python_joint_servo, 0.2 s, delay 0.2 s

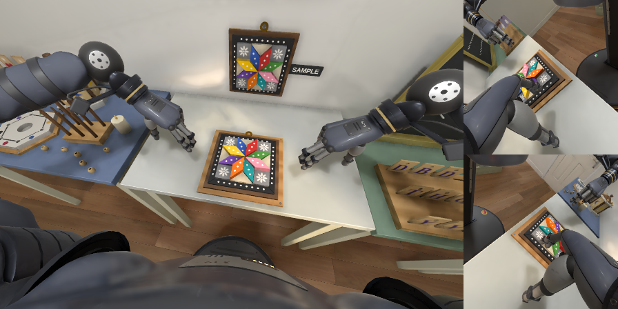R joints 98 70 -93 121 124 -69 -54, 377 -200 128, 0 0 -100, -18 98 0, 95, tips 15 -8 124, 23 102 125, 6 102 125, -10 40 66, -21 39 60. L joints 96 71 -91 118 124 -72 -58, 389 220 128, 1 0 -100, 18 98 1, 95, tips 15 8 124, 24 -102 126, 7 -102 125, -10 -41 66, -22 -40 59. Torso joints 592. Base. Camera 121 10 492, 56 8 -83, 14 -99 0
right.servo_j([1.712, 1.223, -1.631, 2.115, 2.161, -1.199, -0.945])
right.gripper.move(0.095)
right.move_thumb(0.015, -0.008, 0.124)
right.move_index(0.023, 0.102, 0.125)
right.move_middle(0.006, 0.102, 0.125)
right.move_ring(-0.010, 0.040, 0.066)
right.move_little(-0.021, 0.039, 0.060)
left.servo_j([1.672, 1.243, -1.586, 2.057, 2.166, -1.254, -1.012])
left.gripper.move(0.095)
left.move_thumb(0.015, 0.008, 0.124)
left.move_index(0.024, -0.102, 0.126)
left.move_middle(0.007, -0.102, 0.125)
left.move_ring(-0.010, -0.041, 0.066)
left.move_little(-0.022, -0.040, 0.059)
torso.move(0.592)
base.move(0.000, 0.000, 0.000)

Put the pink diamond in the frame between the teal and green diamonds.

finish()
